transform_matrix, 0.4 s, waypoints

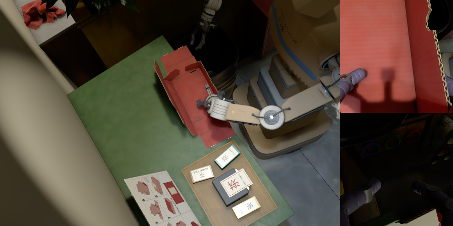R 416 -313 817, 63 42 -66, -18 90 40, 41, tips 0 -29 146, 0 28 146. L 458 10 881, -4 -58 -82, -99 -5 9, 76, tips 0 43 146, 0 -50 145. Base. Camera 639 659 2549, 1 -36 -93, -93 33 -14
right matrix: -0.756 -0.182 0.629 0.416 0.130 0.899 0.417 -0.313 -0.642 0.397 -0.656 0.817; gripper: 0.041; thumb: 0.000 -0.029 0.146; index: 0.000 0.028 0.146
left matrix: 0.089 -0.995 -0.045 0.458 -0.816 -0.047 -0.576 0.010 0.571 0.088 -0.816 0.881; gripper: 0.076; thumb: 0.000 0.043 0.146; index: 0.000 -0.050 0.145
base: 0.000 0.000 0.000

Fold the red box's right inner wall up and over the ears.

right matrix: -0.721 -0.206 0.661 0.465 0.070 0.928 0.366 -0.321 -0.689 0.310 -0.655 0.807; thumb: 0.000 -0.030 0.146
left matrix: 0.115 -0.990 -0.083 0.451 -0.821 -0.048 -0.569 0.012 0.559 0.133 -0.818 0.869; gripper: 0.063; thumb: 0.000 0.044 0.146; index: 0.000 -0.046 0.147
